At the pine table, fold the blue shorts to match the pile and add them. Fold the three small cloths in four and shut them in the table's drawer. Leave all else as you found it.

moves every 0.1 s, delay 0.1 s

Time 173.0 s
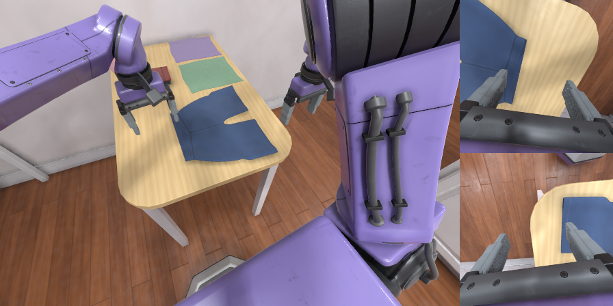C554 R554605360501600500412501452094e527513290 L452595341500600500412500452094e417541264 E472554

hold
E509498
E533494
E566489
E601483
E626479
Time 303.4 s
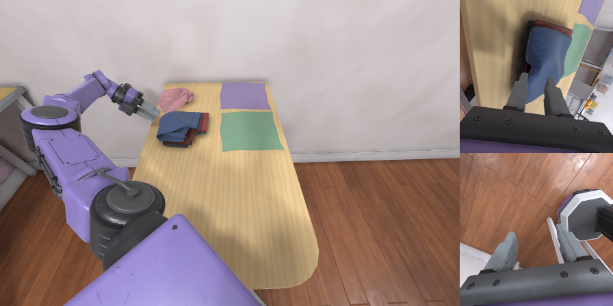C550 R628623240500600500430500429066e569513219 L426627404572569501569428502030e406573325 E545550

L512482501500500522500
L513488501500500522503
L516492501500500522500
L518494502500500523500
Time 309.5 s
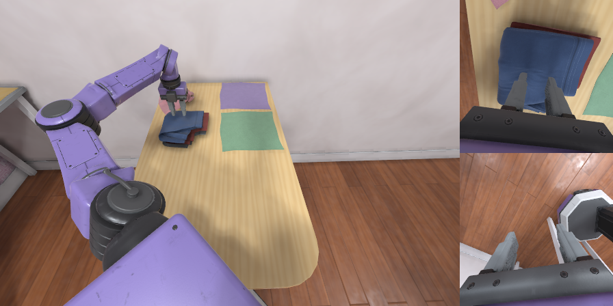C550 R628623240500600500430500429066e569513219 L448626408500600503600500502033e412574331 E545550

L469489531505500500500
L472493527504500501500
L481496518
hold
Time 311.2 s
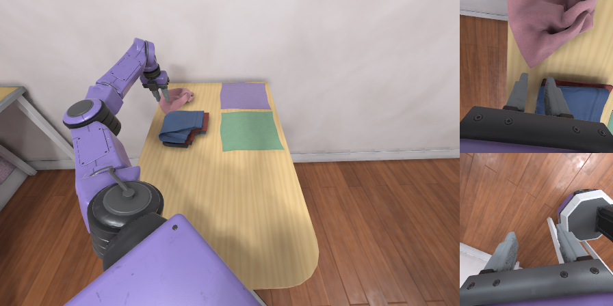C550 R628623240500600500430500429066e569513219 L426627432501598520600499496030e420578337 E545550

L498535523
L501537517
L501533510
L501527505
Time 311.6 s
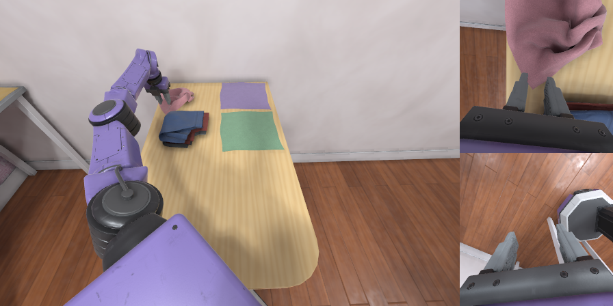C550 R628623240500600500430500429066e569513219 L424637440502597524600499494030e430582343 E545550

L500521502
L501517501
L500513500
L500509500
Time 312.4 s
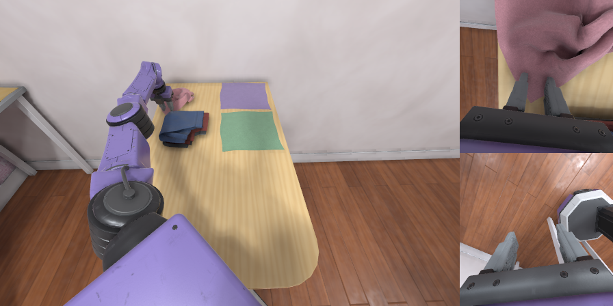C550 R628623240500600500430500429066e569513219 L424647441502597525600500494029e436586345 E545550

hold
hold
hold
L500501500500500500495
hold
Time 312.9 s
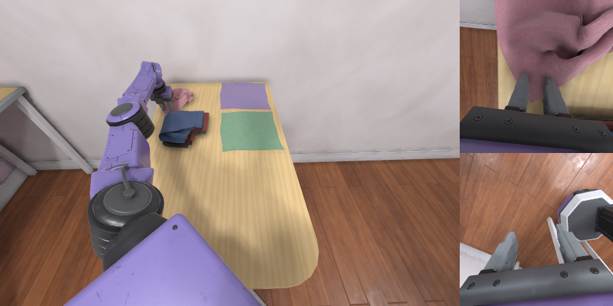C550 R628623240500600500430500429066e569513219 L425647441502597524600500494022e436586345 E545550

hold
hold
L500502500500500500495
hold
L500501500500500500494
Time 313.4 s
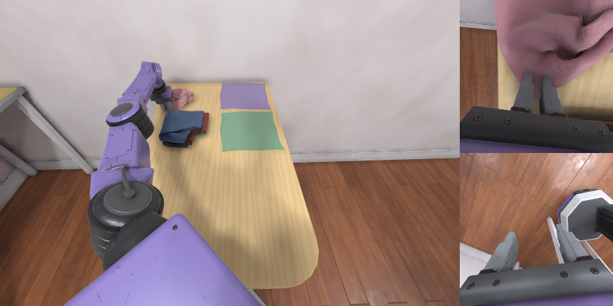C550 R628623240500600500430500429066e569513219 L425647441502597525600500494017e436586345 E545550

hold
hold
hold
L500502500500500500497
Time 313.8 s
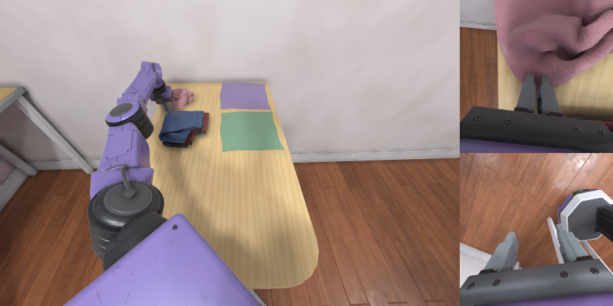C550 R628623240500600500430500429066e569513219 L425647441502597525600500494011e436586345 E545550

L500502500500500500497
L500501500500500500497
hold
L500502500500500500508
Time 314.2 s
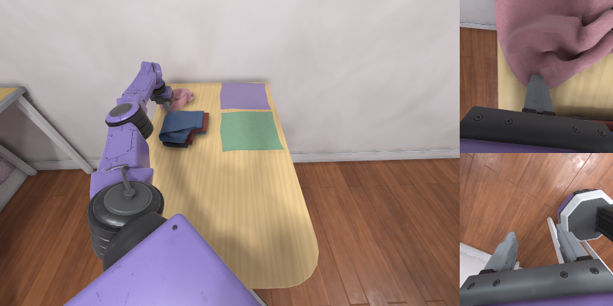C550 R628623240500600500430500429066e569513219 L425647441502597525600500494000e436586345 E545550

hold
hold
hold
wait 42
L500502500499500500495
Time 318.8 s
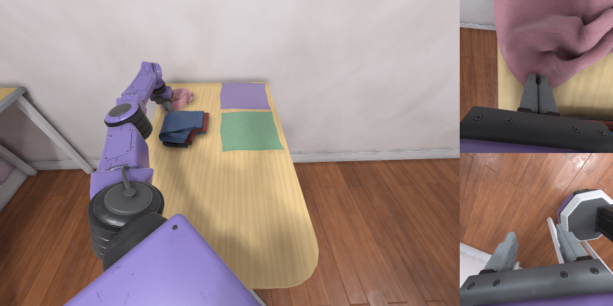C550 R628623240500600500430500429066e569513219 L425647441502597525600500494006e435586345 E545550

hold
hold
hold
hold
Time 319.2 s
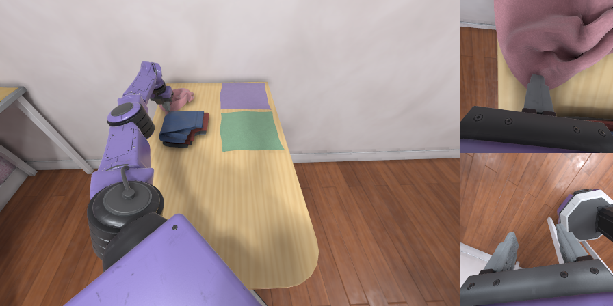C550 R628623240500600500430500429066e569513219 L425647441502597524600500494000e436586346 E545550

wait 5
L500492501502499500500
L500481501503499500500
L500465502506500500500
L501452501508500499500
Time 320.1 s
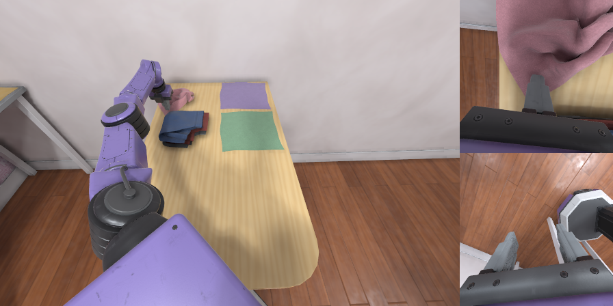C550 R628623240500600500430500429066e569513219 L425644441501597526600500495000e434585344 E545550

L502443501510500499500
L503440502511500499500
L503439502513500499500
L503439503514500499500
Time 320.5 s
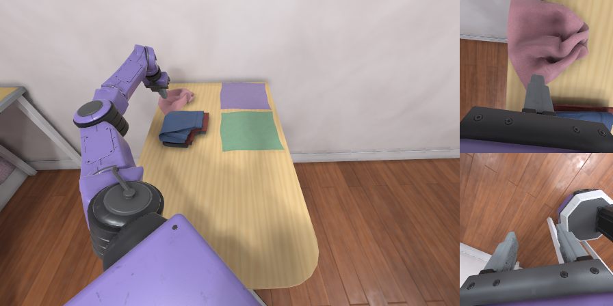C550 R628623240500600500430500429066e569513219 L425627442502593536600500495000e423580339 E545550

L504438502515500499500
L505438501515500499500
L506438501515500499500
L506438501516500499500
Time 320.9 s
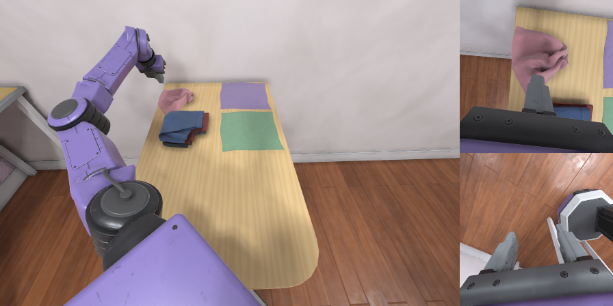C550 R628623240500600500430500429066e569513219 L426607443502586551600500495000e415575334 E545550

L505438501516500499500
L505439500515500499500
L505438500515500499500
L506438499515500499500
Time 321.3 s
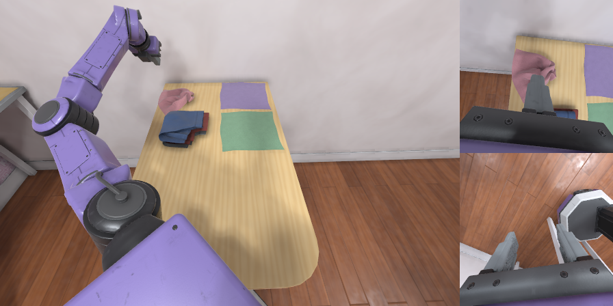C550 R628623240500600500430500429066e569513219 L428587443503576565600500495000e411573330 E545550

L506438498515500499500
L507438497514500499500
L507438496514500499500
L507439496514500499500
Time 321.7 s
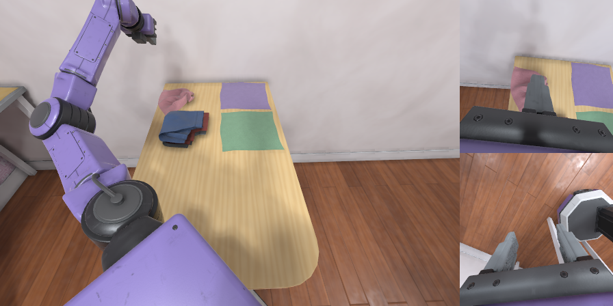C550 R628623240500600500430500429066e569513219 L430568442504565576600500495000e410572329 E545550

L506447496513500499500
L505458497510500499500
L503474498506500500500
hold
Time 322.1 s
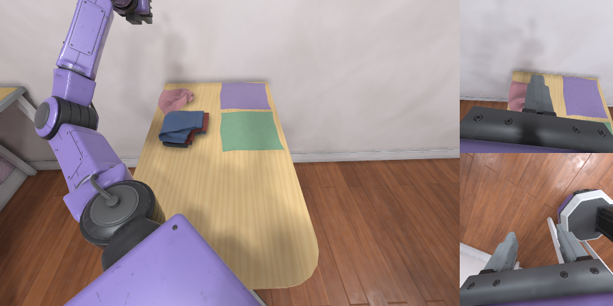C550 R628623240500600500430500429066e569513219 L432551441504555584600500495000e412572330 E545550

hold
hold
hold
L502509501499500500510
L505521503497499501500
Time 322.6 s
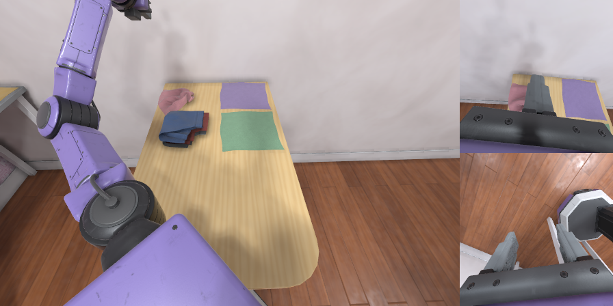C550 R628623240500600500430500429066e569513219 L432549441504553585600500495000e412572331 E545550

L509538506493497502500
L512550509491496502507
L513559510489495503500
L514563510489495503507
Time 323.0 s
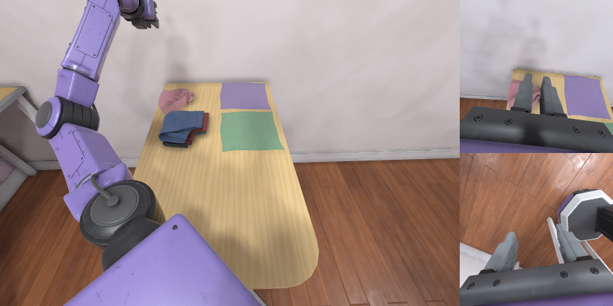C550 R628623240500600500430500429066e569513219 L434559443502558582600501497017e412572331 E545550

L513564509488495503500
L513564508488495503506
L513563508488495502500
L513563508489495502503
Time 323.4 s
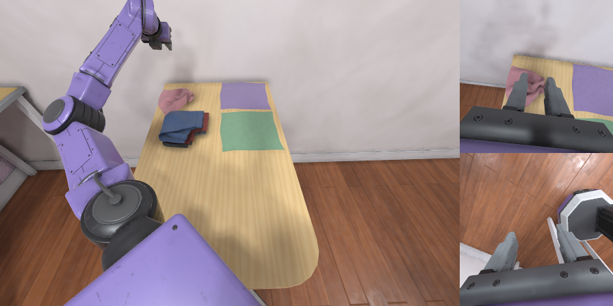C550 R628623240500600500430500429066e569513219 L439579446495567574600504502030e414574333 E545550

L514563508490496500500
L513563508491497499503
L513563508492497498500
L513563508492497497503
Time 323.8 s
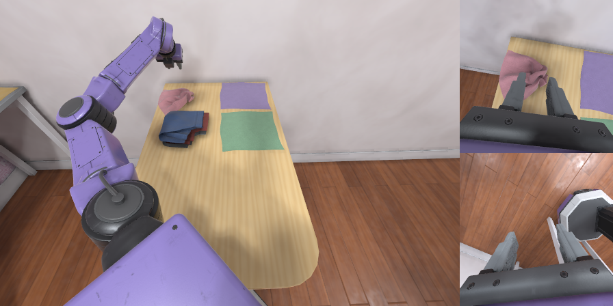C550 R628623240500600500430500429066e569513219 L443599449491575565600506507036e419576336 E545550

L513563508493497497500
L512561508493498497500
L510553506494498497500
L508542505495498498500
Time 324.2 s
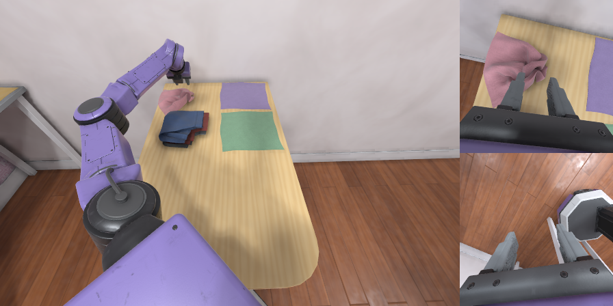C550 R628623240500600500430500429066e569513219 L447619452492581558600503509039e424579340 E545550

L505526502
hold
hold
hold
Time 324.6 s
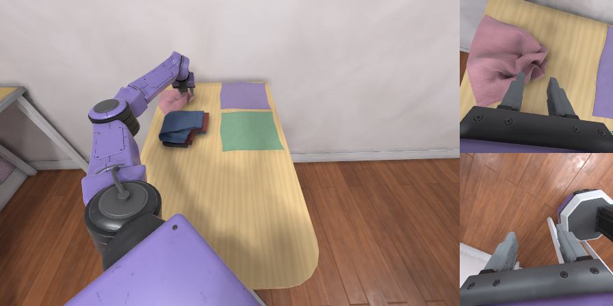C550 R628623240500600500430500429066e569513219 L449630453492584554599502511039e429582342 E545550

L500500500
hold
L501503502500500500503
L502507505500499499500
L503514509501498499504
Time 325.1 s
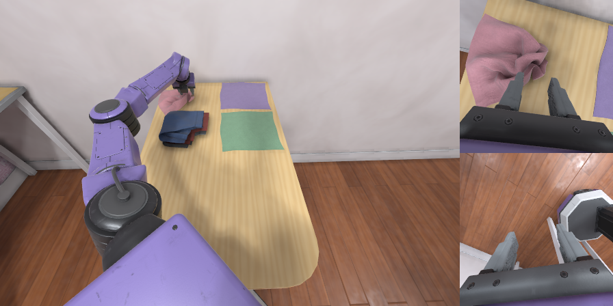C550 R628623240500600500430500429066e569513219 L449630453492584554599502511042e429582343 E545550

L504521513
L503525514501498499500
L502526514
L500524511501499499500
